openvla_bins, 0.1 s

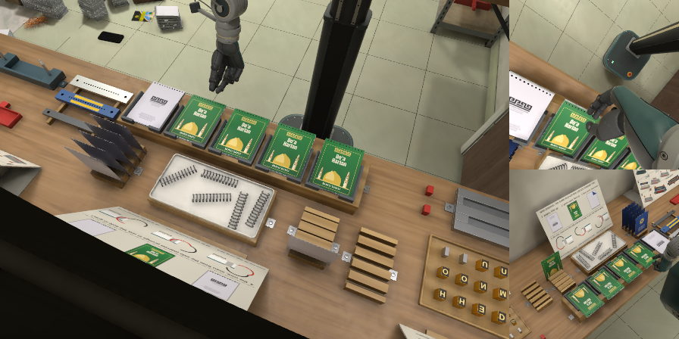R -114 -234 947, -36 92 15, 30 -4 95, 10, tips 15 34 124, 24 60 125, 6 59 125, -10 40 66, -22 39 60. Base. Camera 817, 1 -49 -87

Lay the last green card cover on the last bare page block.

139 133 114 123 150 145 29 128 128 128 128 128 128 128 128 128 128 128 128 128 128 128 128 128 128
